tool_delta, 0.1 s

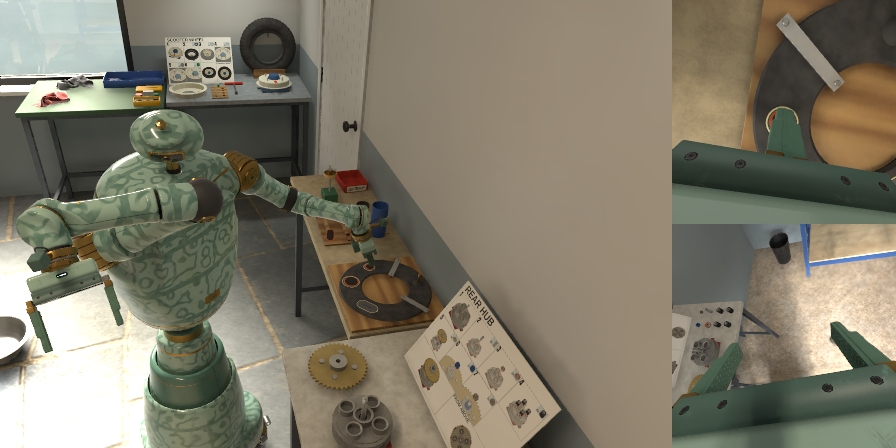R -416 687 666, 40 73 -56, -87 11 -48, 110. L 182 1090 1440, 33 94 7, 22 0 -97, 0. Base. Camera 1131, 3 54 84, 100 -5 0

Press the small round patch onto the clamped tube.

R500500500 L497500507500500500501 B500500500
